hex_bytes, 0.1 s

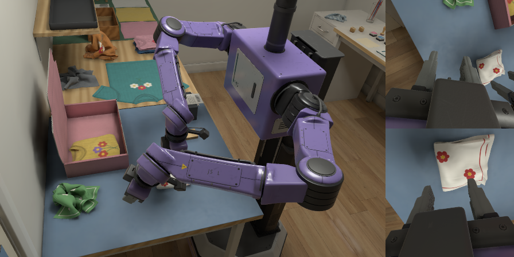R -4 786 752, -2 100 5, -29 -5 96, 58. L -112 701 557, -36 88 32, 29 -22 93, 40. Base. Camera 896, 5 64 76, 100 -7 0

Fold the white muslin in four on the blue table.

8007EE7F9800800800618800800800800800800930800800800
